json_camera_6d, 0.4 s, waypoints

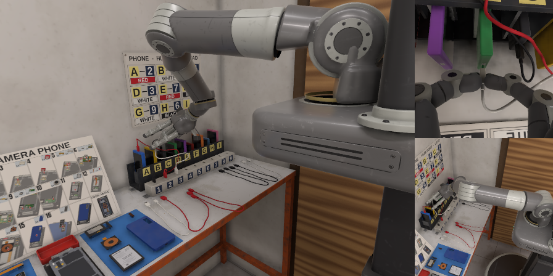R -171 -1 1172, -58 53 62, -64 17 -75, 2, tips 0 -15 156, 30 126 156, 0 10 159, -30 126 156. Base. Camera 1267, -4 -96 -27
{"arm": {"position": [-0.171, -0.001, 1.172], "rotation": [0.502, 0.830, -0.243, -0.644, 0.172, -0.745], "gripper": 0.002, "thumb": [0.000, -0.015, 0.156], "index": [0.030, 0.126, 0.156], "middle": [0.000, 0.010, 0.159], "ring": [-0.030, 0.126, 0.156]}, "base": [0.000, 0.000, 0.000]}

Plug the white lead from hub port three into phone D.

{"arm": {"position": [-0.172, 0.010, 1.176], "rotation": [0.399, 0.853, -0.337, -0.790, 0.133, -0.599], "gripper": 0.000, "thumb": [0.000, -0.003, 0.150], "index": [0.030, 0.127, 0.156], "middle": [0.000, -0.012, 0.146], "ring": [-0.030, 0.128, 0.154]}, "base": [0.000, 0.000, 0.000]}
